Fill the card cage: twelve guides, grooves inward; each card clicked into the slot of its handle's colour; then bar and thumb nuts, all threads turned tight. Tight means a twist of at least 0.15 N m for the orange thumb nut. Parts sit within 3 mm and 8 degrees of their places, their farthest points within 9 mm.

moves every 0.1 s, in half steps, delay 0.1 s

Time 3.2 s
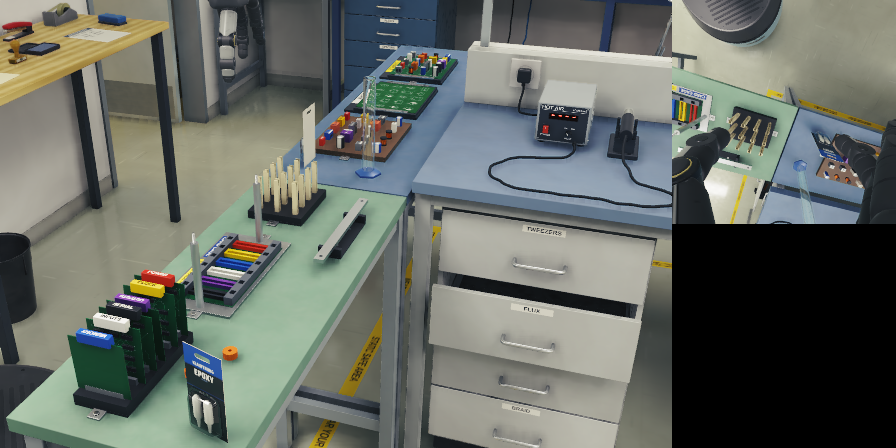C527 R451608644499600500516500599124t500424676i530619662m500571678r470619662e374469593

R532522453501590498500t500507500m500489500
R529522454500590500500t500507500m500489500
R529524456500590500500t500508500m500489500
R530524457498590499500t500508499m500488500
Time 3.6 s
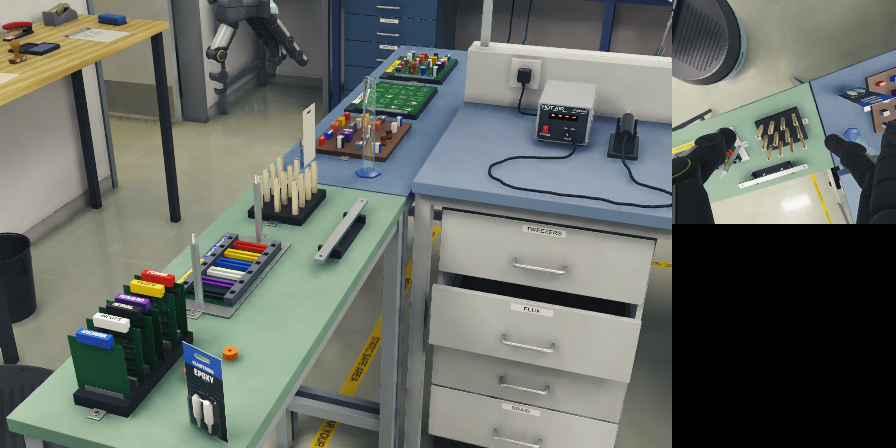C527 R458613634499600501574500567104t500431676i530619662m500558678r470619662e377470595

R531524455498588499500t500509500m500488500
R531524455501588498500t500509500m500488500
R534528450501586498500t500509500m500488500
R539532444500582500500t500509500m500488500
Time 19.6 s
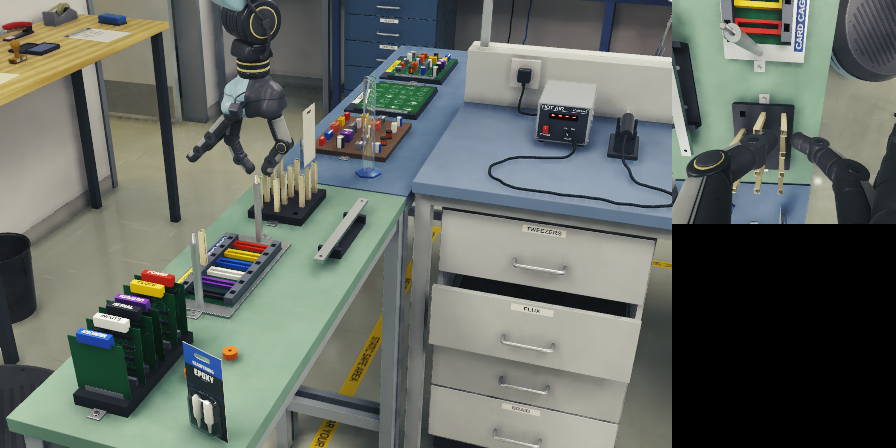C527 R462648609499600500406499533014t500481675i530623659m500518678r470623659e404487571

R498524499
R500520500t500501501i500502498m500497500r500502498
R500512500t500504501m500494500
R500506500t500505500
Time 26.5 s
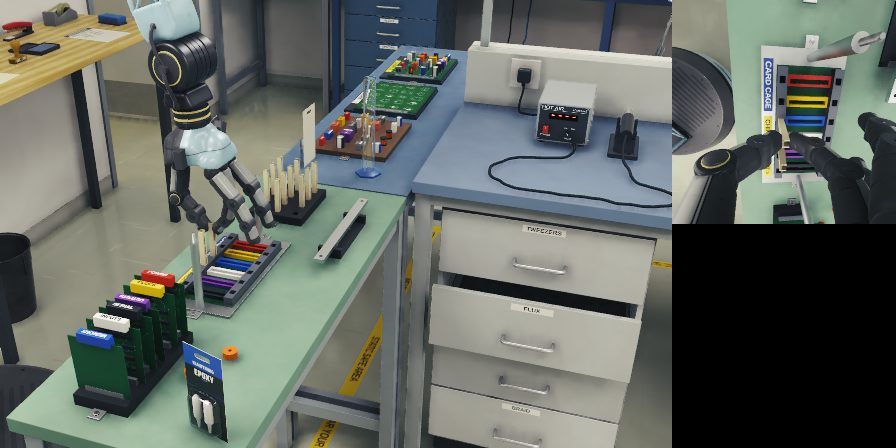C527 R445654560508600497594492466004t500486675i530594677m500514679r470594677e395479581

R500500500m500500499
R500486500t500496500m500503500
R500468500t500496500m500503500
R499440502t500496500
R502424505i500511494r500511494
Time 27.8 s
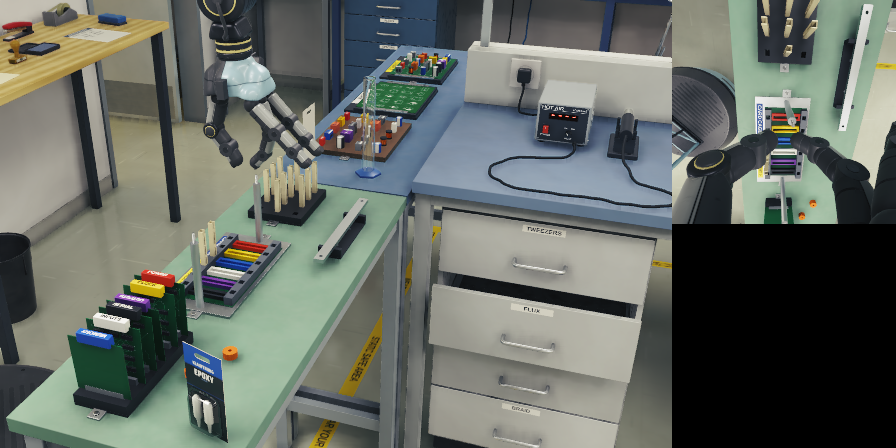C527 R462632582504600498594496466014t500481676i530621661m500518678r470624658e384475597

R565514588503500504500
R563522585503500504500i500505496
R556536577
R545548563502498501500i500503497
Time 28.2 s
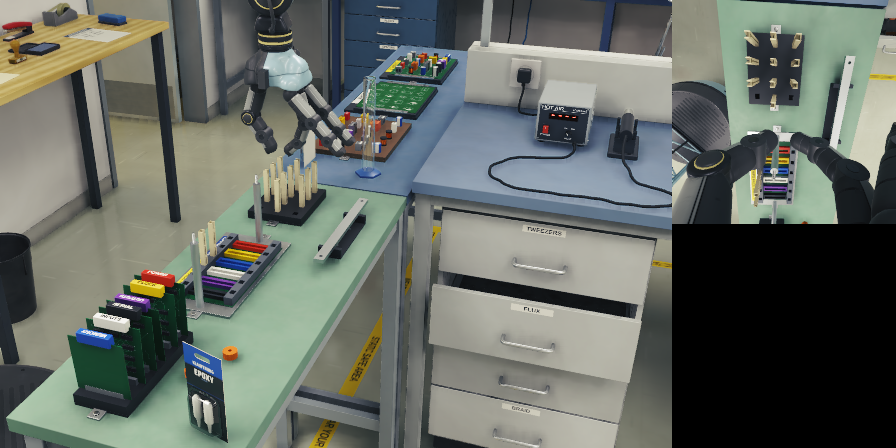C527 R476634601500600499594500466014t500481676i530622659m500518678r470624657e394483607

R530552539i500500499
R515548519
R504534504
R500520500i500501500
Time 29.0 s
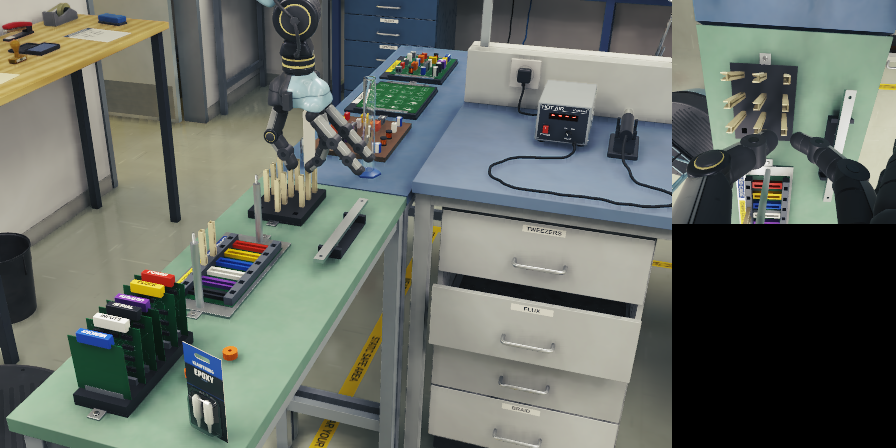C527 R483647611500600500594500467014t500481676i530625656m500518678r470624657e404493612

R500502500
R501506498
R501512498502502501500
R500520500
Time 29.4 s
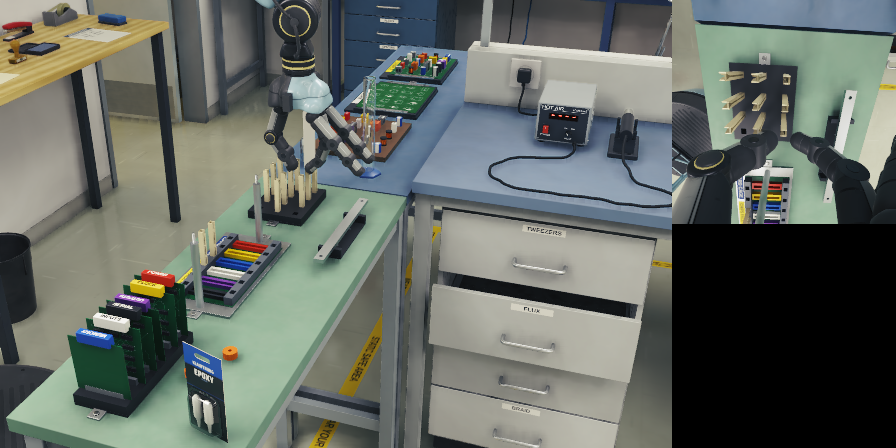C527 R483648611499600500594500467014t500481676i530625657m500518678r470624657e404493612

R500524500500500500500
R500524500
R500520500t500501500m500497499
R498512499t500504500m500494499
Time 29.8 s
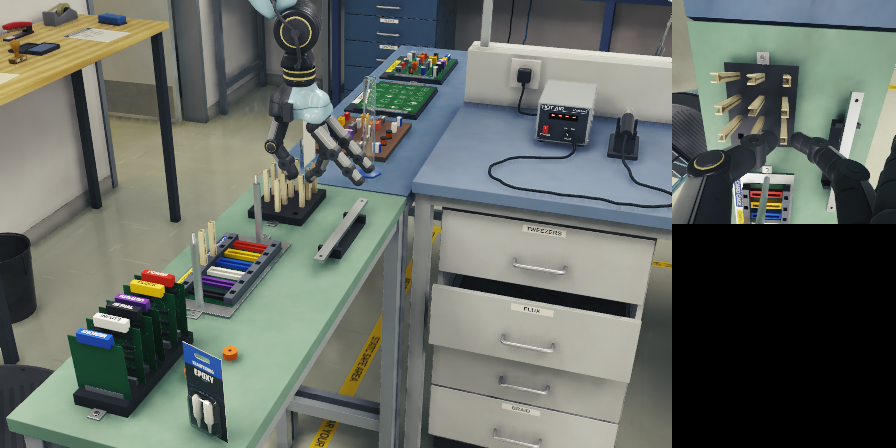C527 R483653611499600500594501466014t500481676i530625657m500518678r470624657e407496612

R498506499m500494500
R500502500t500504500
Rt500504500m500496500
Rt500510496i500498502m500484493r500498501
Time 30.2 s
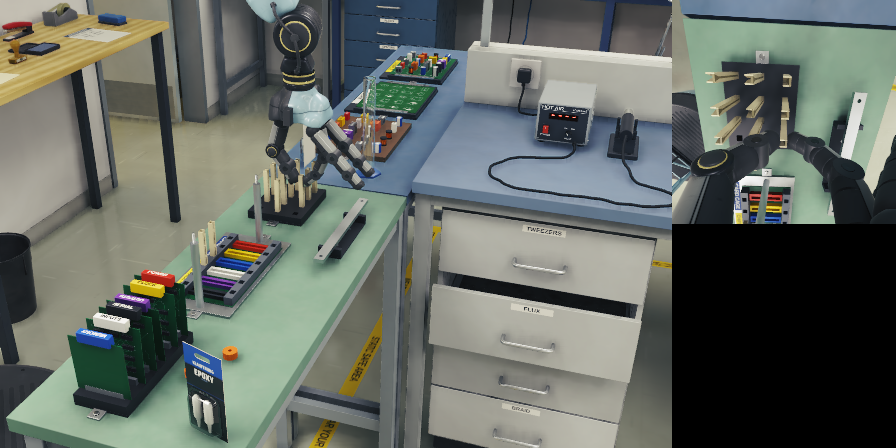C527 R483654611499600500594501466006t500484676i530625657m500513678r470624657e407497612

Rt500520490i500495505m500468482r500495504
R500498500t500529483i500491508m500456470r500493506
R500486500t500528484i500491507m500458471r500492506
R498468499t500528484i500492506m500457471r500492506
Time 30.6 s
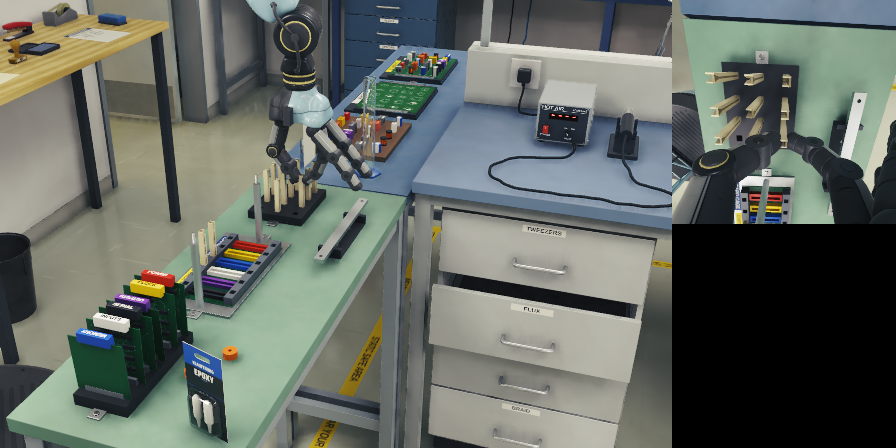C527 R483654611499600500594501466001t500486675i530619662m500511677r470619662e407497612

R497442496500496500500t500528485i500492506r500492506
R495420493500488500500i500492505r500492505
R490410484500474500500i500492505r500492505
R483412471500460500500r500492505
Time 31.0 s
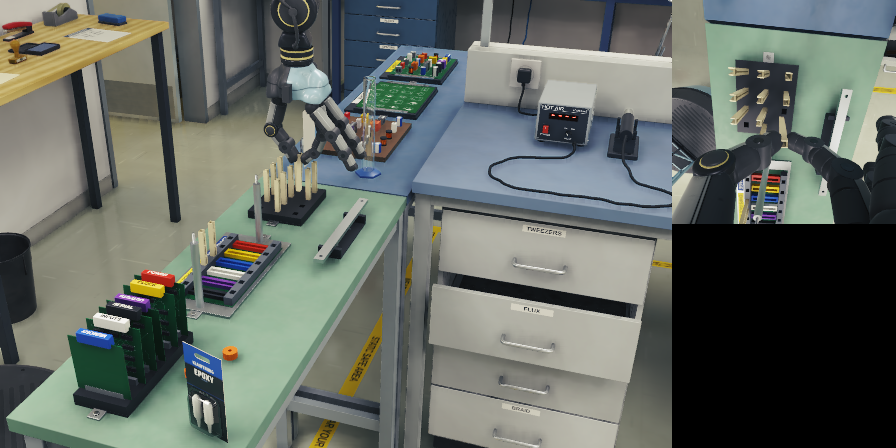C527 R482641610500600500596500472001t500487674i530608670m500511677r470609669e401490610

R476422459500446500500i500494504r500492505
R469432451500432500500i500494503r500492504e453452447
R463448444499422502500e457458443
R462460441500418500500e461464438
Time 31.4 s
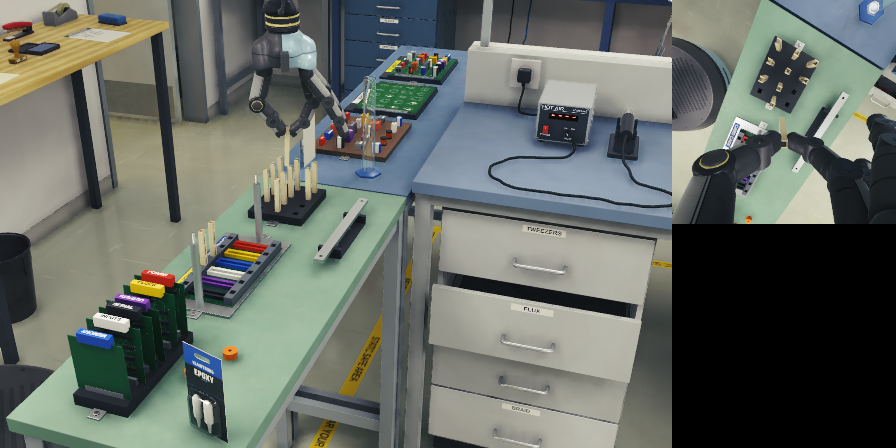C527 R476625601501600501599499515001t500487674i530601674m500511677r470599675e391479600

R465470440500418500500i500497501r500496501e466470438
R464478442500420500500i500496502
R465486445500420500500
R463490444500420500500
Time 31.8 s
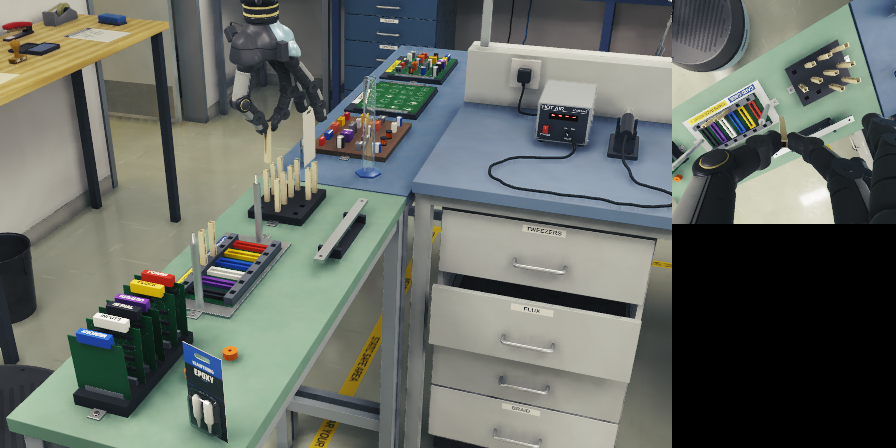C527 R468619588501600501573498569001t500487674i530597675m500511677r470594676e383472587

R462492441500422500500
R463494444502424501500
R466498443502424501500
R465502445500424500500
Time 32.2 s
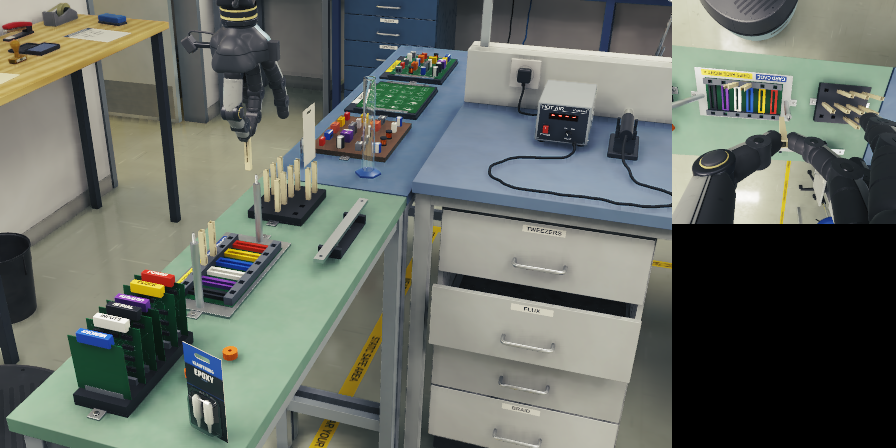C527 R461617576500600503523497597001t500487674i530596676m500511677r470594676e377469576

R465504445500424500500
R465508445499424502500
R468510444501426503500
R467516445502424501500
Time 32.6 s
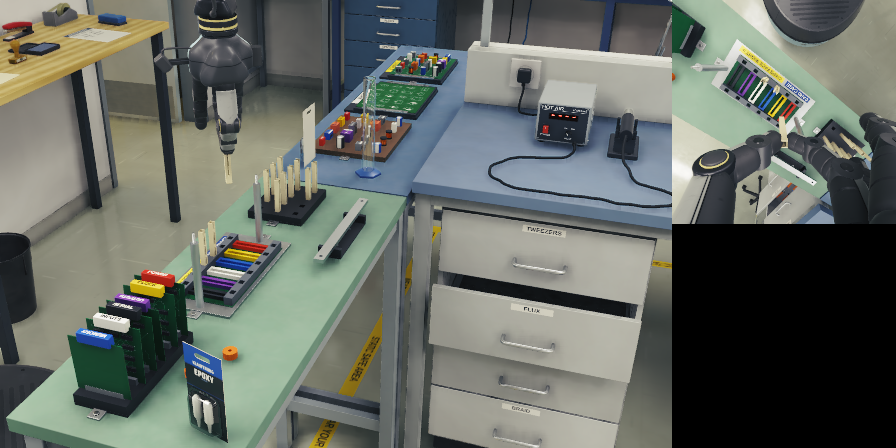C527 R453619565498600503467496594001t500487674i530596676m500511677r470594676e373467568

R463526444502422501500
R461536440500422500500
R463550444499430502500
R470564449500440500500
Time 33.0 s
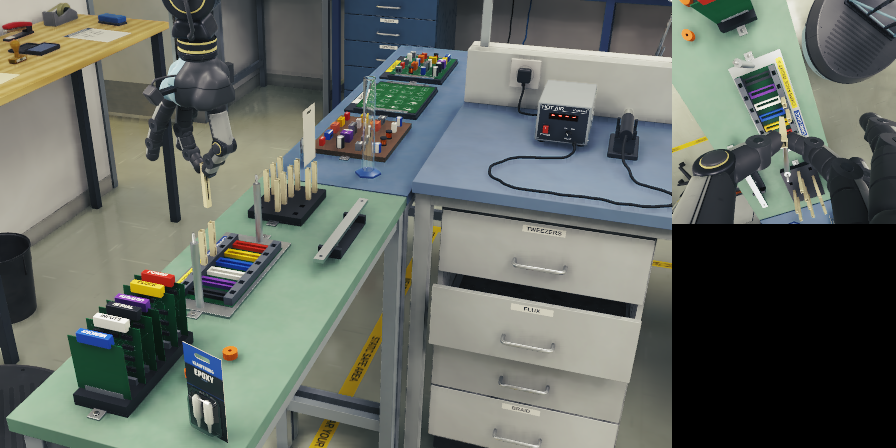C527 R445625552496600503422495562001t500487674i530596676m500511677r470594676e372468559

R476578463500454500500
R484584474499468502500e547538441
R490574488499482502500e545538442
R496556494e537530462
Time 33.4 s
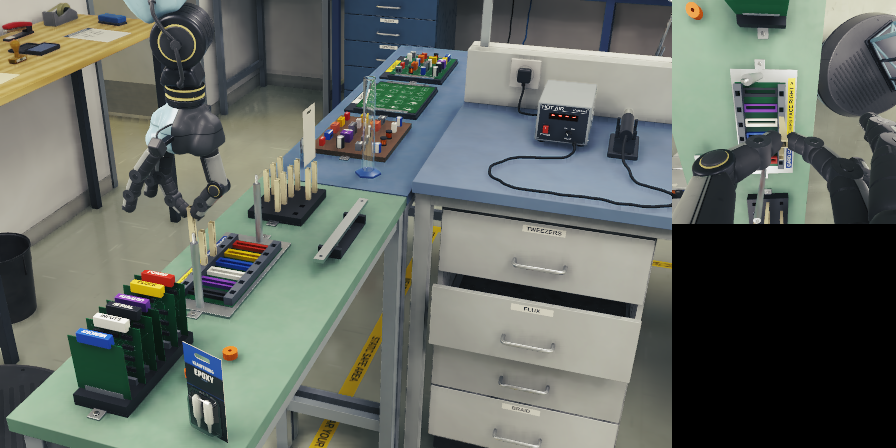C527 R440641545494600502407494535001t500487674i530596676m500511677r470594676e380474548

R500534500
R501520503499500497500
R500510500
R500502500500500500500
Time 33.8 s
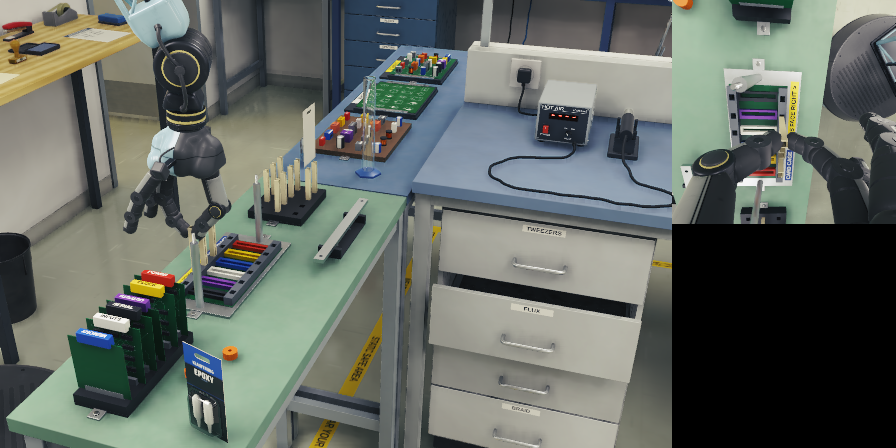C527 R440648545495600502406495534001t500487674i530596676m500511677r470594676e386479543

R500500500
R500500500
hold
R500502500
R499508502
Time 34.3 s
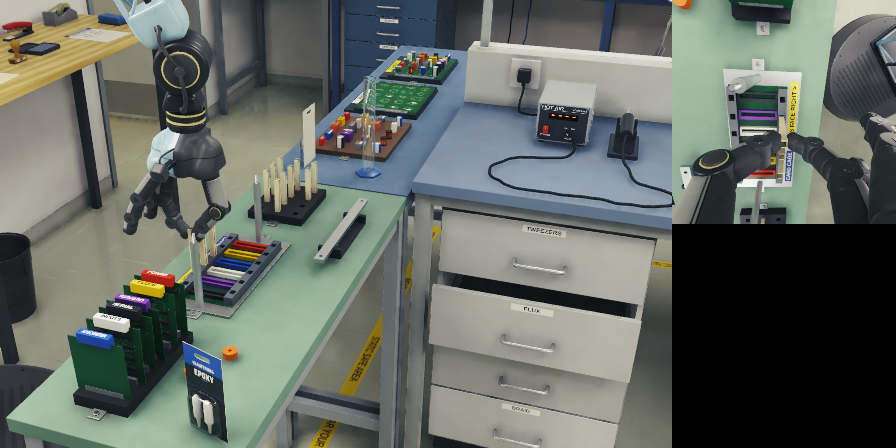C527 R440649545495600502406494534001t500487674i530596676m500511677r470594676e386479543

R497512501
R498512499
R500512500
R503512499501498503500
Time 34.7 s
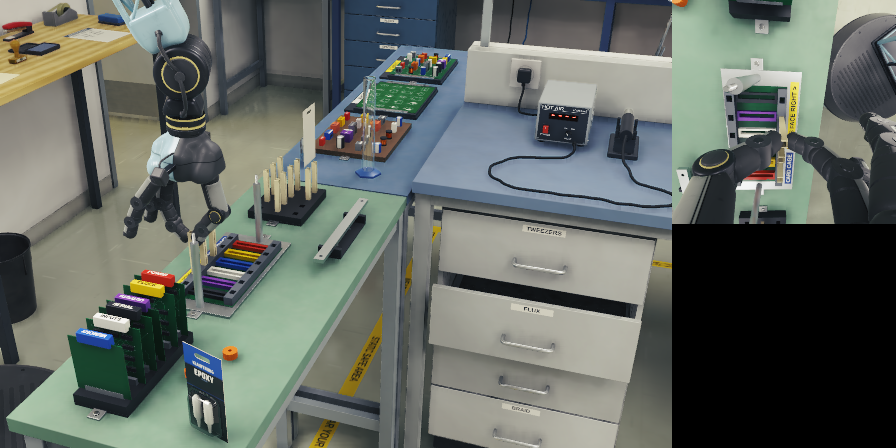C527 R440651545495600502406494534001t500487674i530596676m500511677r470594676e388480542

R500512500
R500514500
R500516500
R500520500
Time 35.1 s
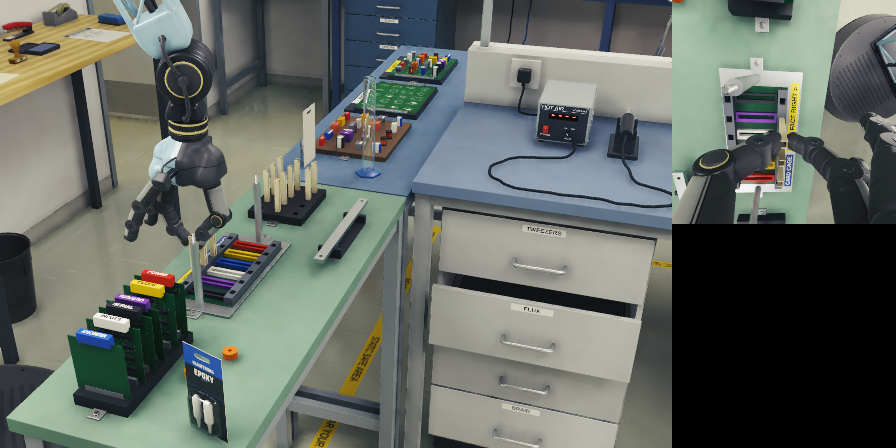C527 R440652545494600502406493533001t500487674i530596676m500511677r470594676e390481541

R498522499
R498522499
R497520501
R499522502
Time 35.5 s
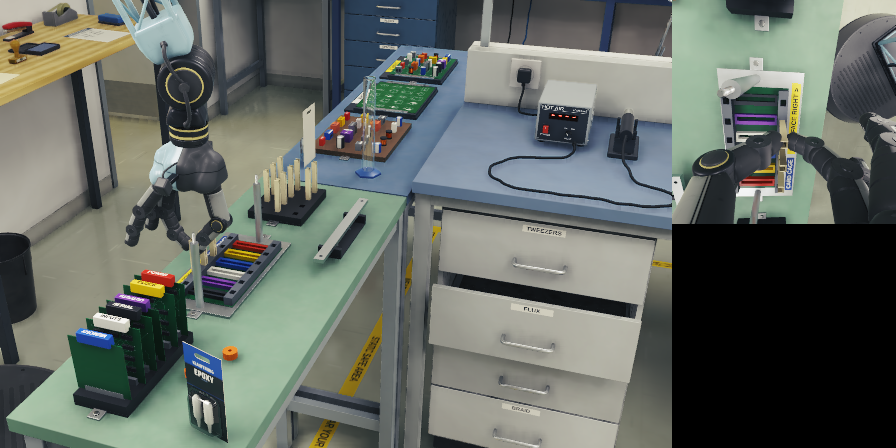C527 R440654545494600502406493533001t500487674i530596676m500511677r470594676e391483541

R499528502
R500500500
hold
hold
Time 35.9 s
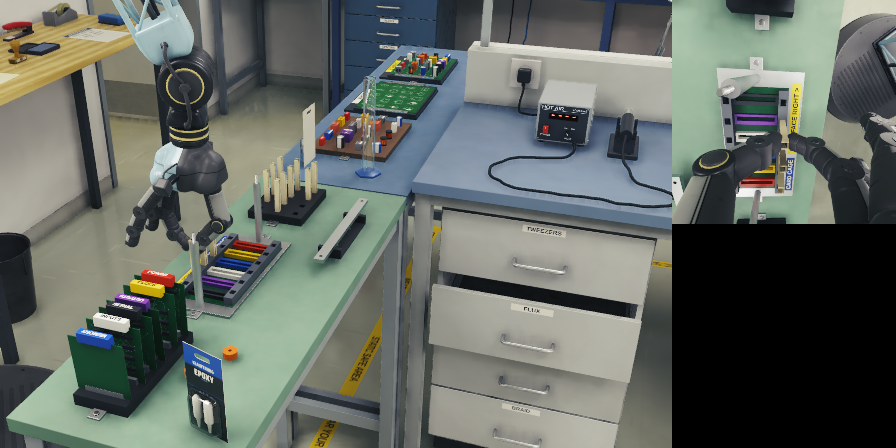C527 R440654545494600502406493533001t500487674i530596676m500511677r470594676e391482541

hold
hold
hold
R497502501t500514494m500476489
Rt500501500m500499500
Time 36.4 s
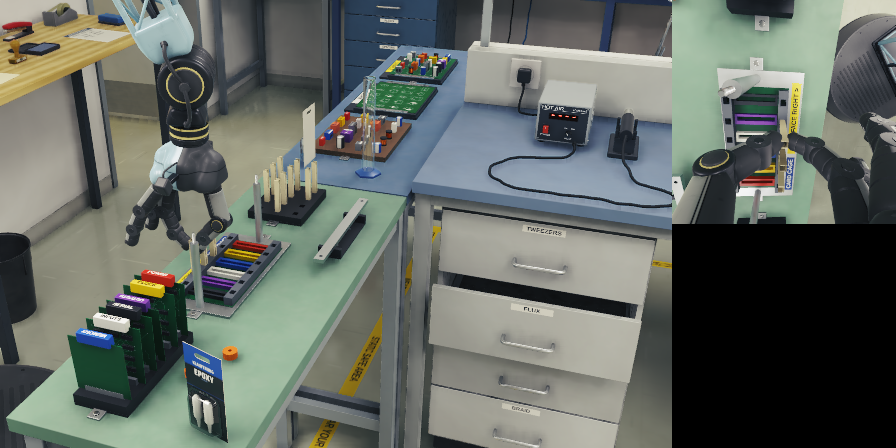C527 R440654545494600502406493533001t500487674i530596676m500511677r470594676e391482541

Rt500499500m500501500
R500502500
Rt500499499
R500498500t500499500i500502499m500500499r500502499
R500486500t500498500m500501500
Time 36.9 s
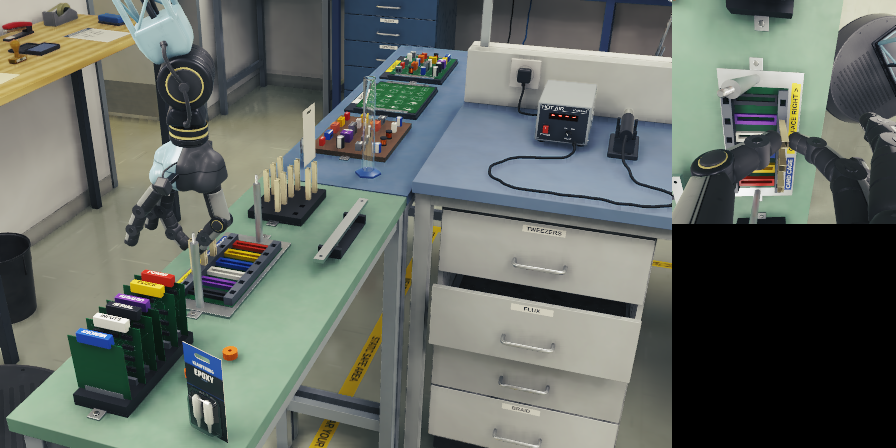C527 R440654545494600502406493533005t500485674i530596676m500514677r470594676e391482541

R499470502t500498500
R501448503m500501500
R503432508i500505497r500506497
R513438533t500499501i500516491m500502500r500514493
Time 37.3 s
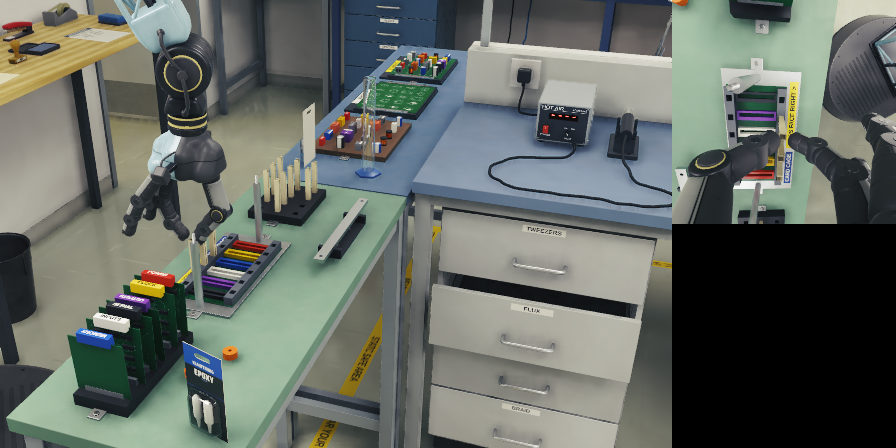C527 R440648545494600502406493533008t500483674i530597675m500515677r470596675e386479542

R521454562500500500500t500498501i500518489r500521488
R529474586t500498501i500517488
R531488598499500497500t500498501i500513490m500501501r500513491
R533496604i500509492r500509493
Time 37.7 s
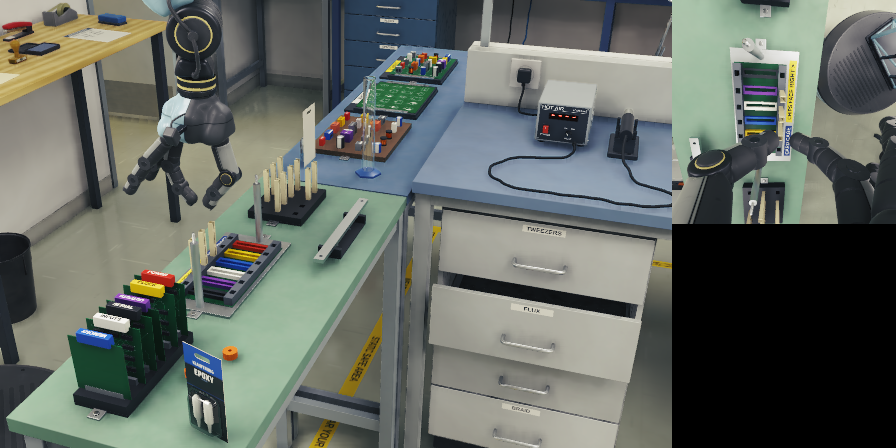C527 R444638556494600502406494533011t500482675i530614665m500517677r470615665e382474549

R536500603500500496500i500506495r500507494
R536500603
R534500602499500497500
R534500602499500497500
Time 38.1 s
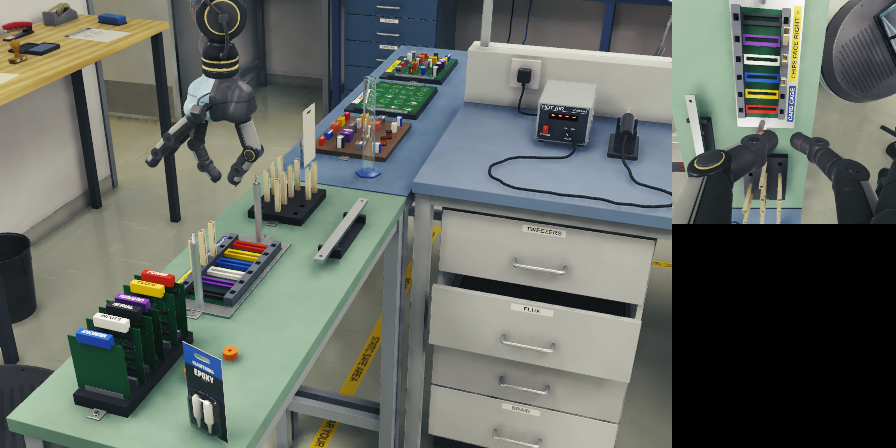C527 R452637578496600501406496533013t500481676i530624657m500517678r470624658e387475559

R531502603500500496500
R534502602e528514556
R532508601
R531520594501500498500
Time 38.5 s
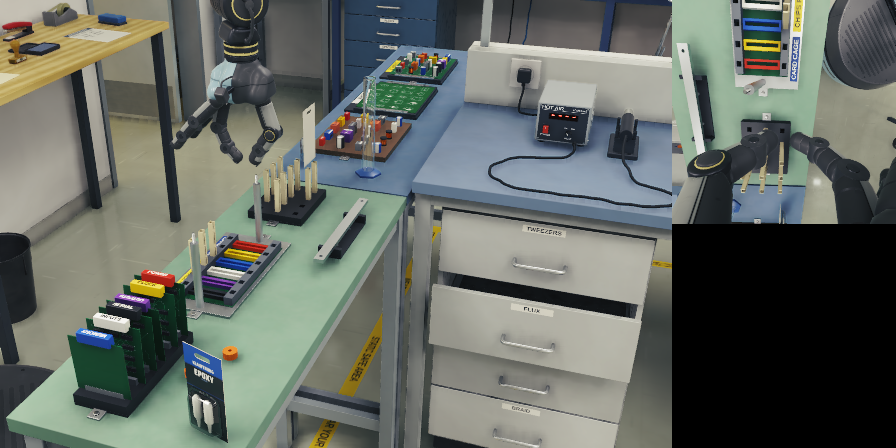C527 R459637600498600500406498534013t500481676i530624657m500517678r470624657e394478571

R526534578
R518548549
R508558524
R502550505
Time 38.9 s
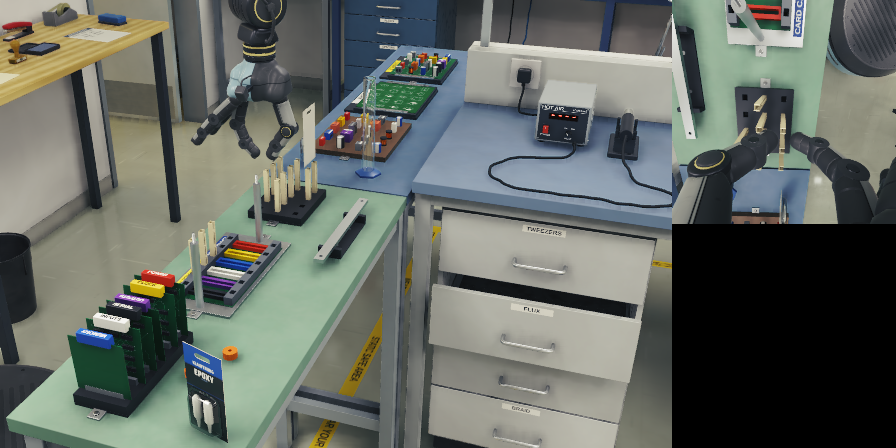C527 R465644616498600500406499534013t500481676i530624657m500517678r470624657e402485580

R498536499
R498522499
R500514500t500501500m500498500
R500510500t500505500m500495500
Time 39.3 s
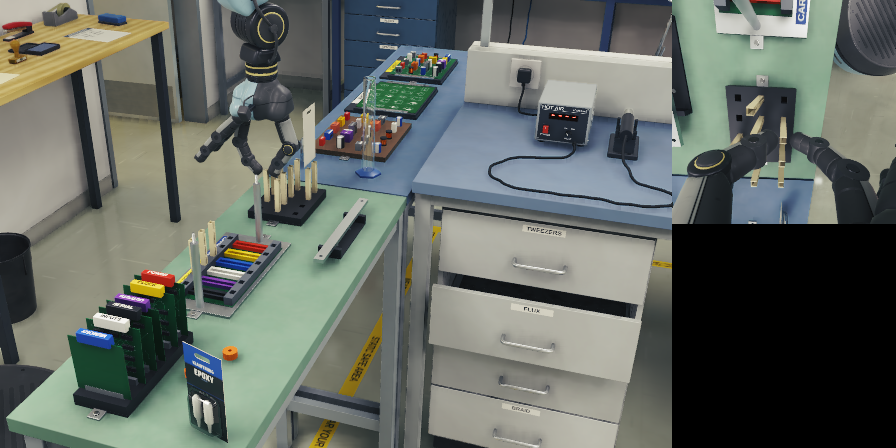C527 R465653617499600500406499534013t500481676i530624657m500517678r470624657e408490582

R500506500m500494500
Rt500505500m500494500
Rt500502500m500498500
Rt500510496i500497503m500483492r500497503
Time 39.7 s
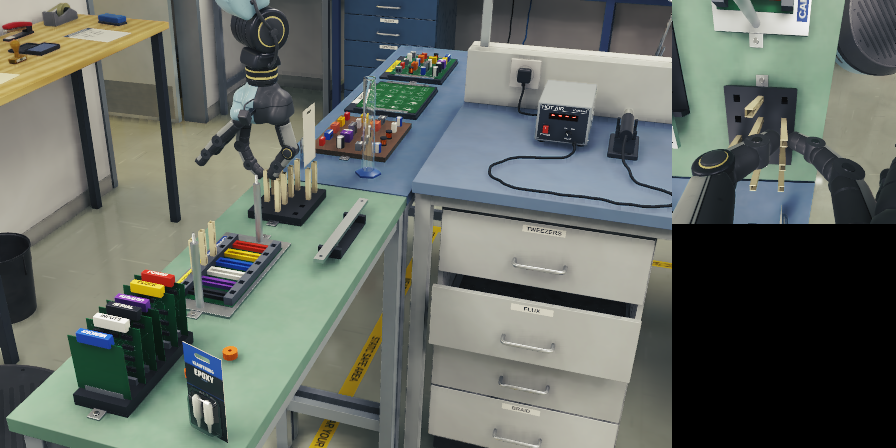C527 R465654617499600500406499534005t500484676i530624657m500513679r470624657e408490582

Rt500521489i500493506m500466480r500493506
Rt500530483i500493506m500456470r500493506
Ri500492506r500492506
Ri500492506r500492506
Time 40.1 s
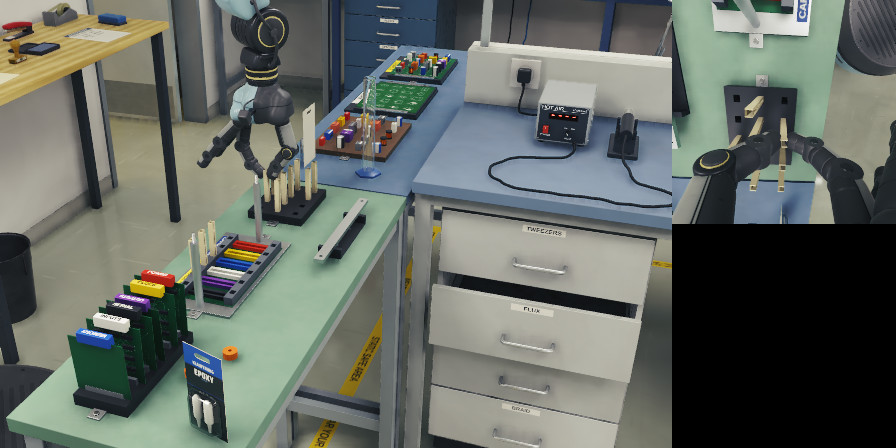C527 R465654617499600500406499534001t500486675i530619662m500511677r470619662e408490582

R500498500i500492506r500492506
R500484500i500492505r500492505
R499468497498502499500i500492505r500492505
R496448487498514499500i500492505r500492505
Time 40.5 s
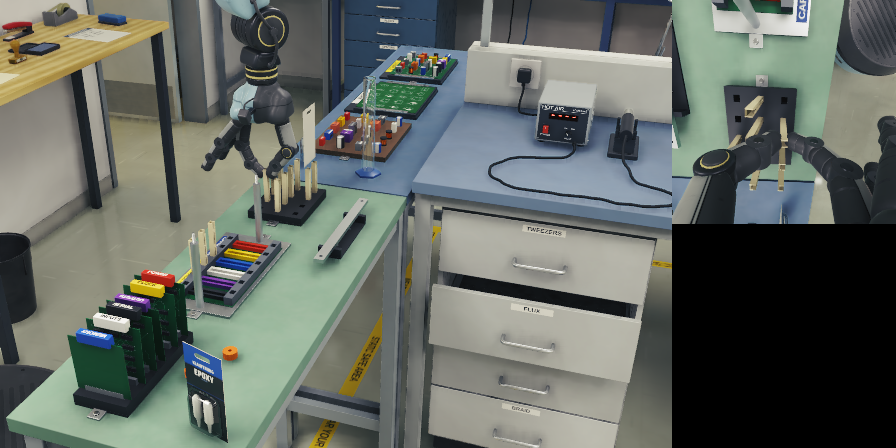C527 R465653617499600500406499534001t500487675i530610668m500511677r470610668e408490582

R491440473500530500500i500492505r500492505
R486450457502556501500
R484468447502578501500
R483484449501590503500
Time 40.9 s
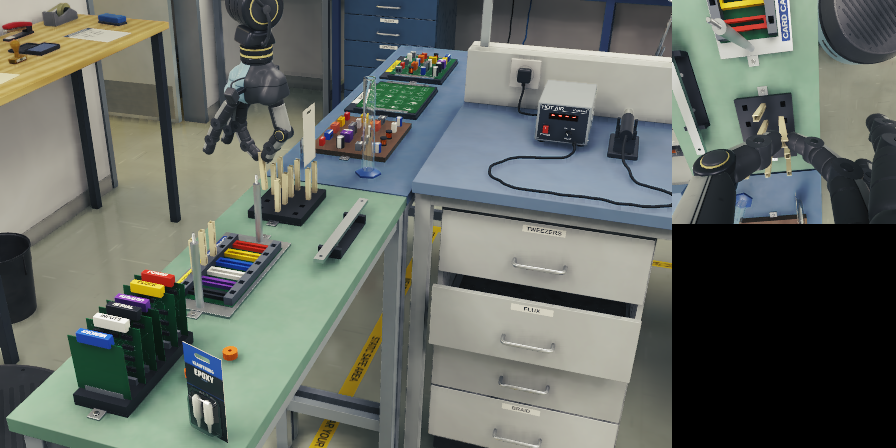C527 R463642612499600500416499554001t500487675i530601674m500511677r470601674e399482580

R485490454501592503500
R486496457501592503500
R487496460502590501500
R487498460502590501500
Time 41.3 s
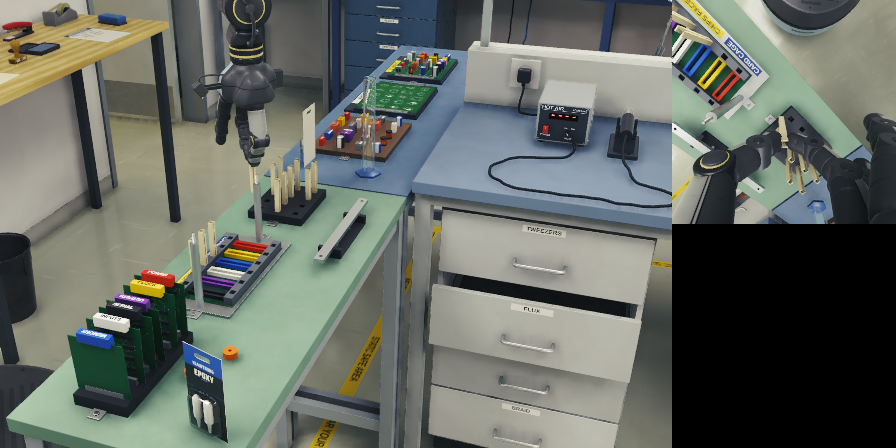C527 R460640602499600502468498595001t500487675i530600675m500511677r470600675e393478581

R487500460502590501500e482490518
R487500460503592499500e483490521
R484500461501590498500
R487498460501590498500
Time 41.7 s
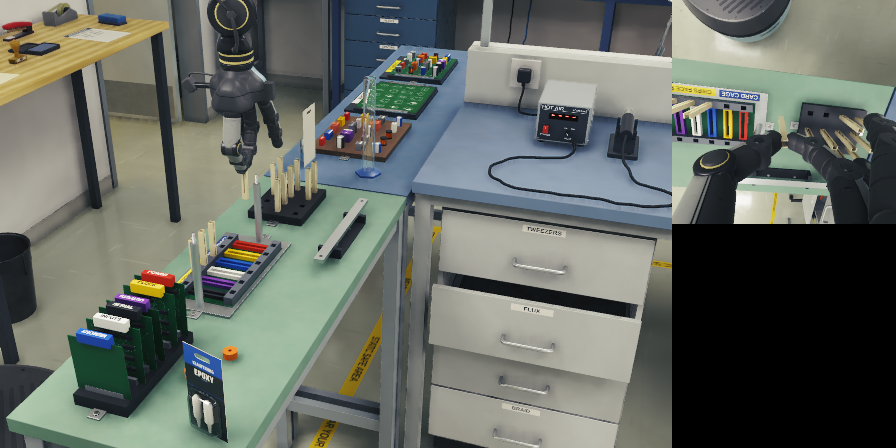C527 R457639593501600504535496594001t500487675i530600675m500511677r470600675e389476584

R487500460501590498500
R486500462501592498500
R484500461501592498500
R486500457501590498500
